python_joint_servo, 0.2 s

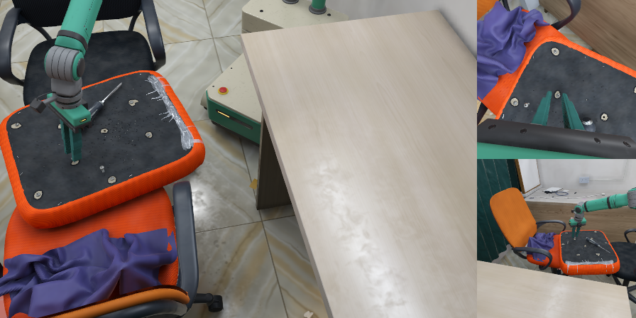R joints 22 70 -98 41 75 -57 37, 867 -30 683, 24 -2 -97, -21 -98 -3, 26. Camera 1284 775 1684, -51 -33 -79, -55 83 1
arm.servo_j([0.390, 1.223, -1.716, 0.716, 1.310, -1.000, 0.645])
arm.gripper.move(0.026)

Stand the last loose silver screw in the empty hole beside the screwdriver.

arm.servo_j([0.392, 1.256, -1.743, 0.806, 1.325, -1.031, 0.622])
